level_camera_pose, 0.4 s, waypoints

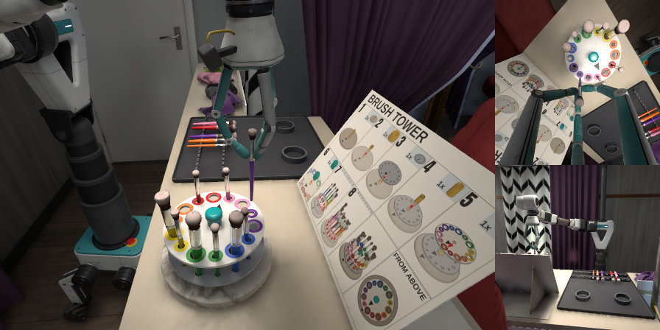R 13 232 386, 5 100 2, -41 0 91, 5, tips 0 -5 199, 14 8 199, -4 4 199. Base. Camera 466, 0 56 83, 100 0 0
R503558346505600502459500591005t500500500i500500500m500500500 B500500500

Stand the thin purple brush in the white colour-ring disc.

R503576346505600502459500591000t500504499i497498499m504497498
